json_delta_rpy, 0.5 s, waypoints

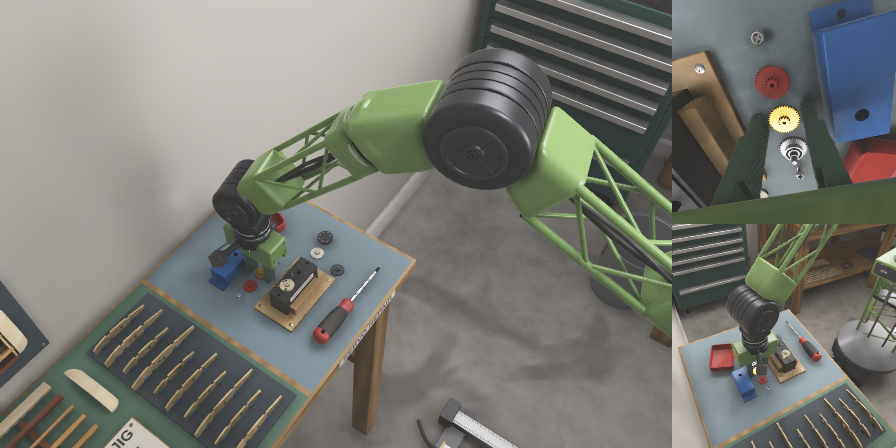R 996 -29 860, 0 0 -100, 97 -23 0, 33. Base. Camera 599 541 1886, 24 -57 -79, -93 -37 -1

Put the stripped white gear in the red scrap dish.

{"arm": {"position": {"x": -2.4, "y": 0.8, "z": 33.4}}, "base": {"forward": -0.1, "left": 0.1, "turn_left": 0.0}}
